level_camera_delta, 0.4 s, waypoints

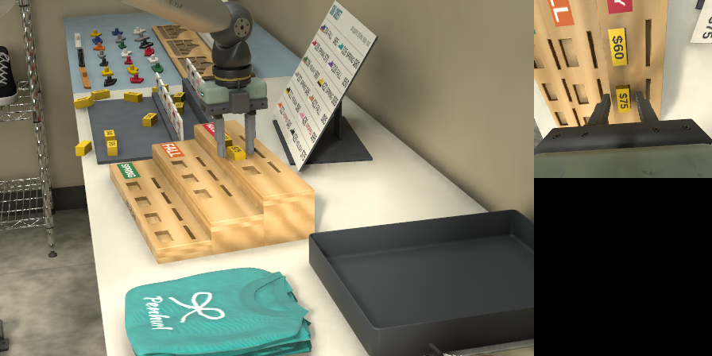R -68 512 1512, 0 100 0, 94 -1 33, 42. Base. Camera 612, -1 35 94, 100 2 0

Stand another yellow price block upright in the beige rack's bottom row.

R455478535489486496500
